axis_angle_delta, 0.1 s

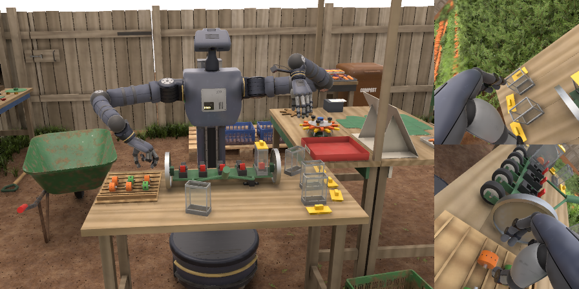R 426 -331 90, 0 0 -100, 4 100 0, 43, tips 15 18 124, 23 75 125, 6 76 125, -10 40 66, -21 40 59. L 466 321 315, 0 1 -100, -100 4 0, 96, tips 15 12 123, 21 -106 124, 4 -106 125, -13 -107 122, -28 -104 102. Base. Camera 2091 -179 750, -94 9 -33, 10 99 -1

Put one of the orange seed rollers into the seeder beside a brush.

right position: 0.0 0.0 -0.1; rotation: 0.27 -0.37 0.89 0.1; gripper: 4.3; thumb: 0.0 0.0 0.0; index: 0.0 0.0 0.0; middle: 0.0 0.0 0.0; ring: 0.0 0.0 0.0; little: 0.0 0.0 0.0
left position: 0.0 0.0 0.0
base: 0.0 0.0 0.0
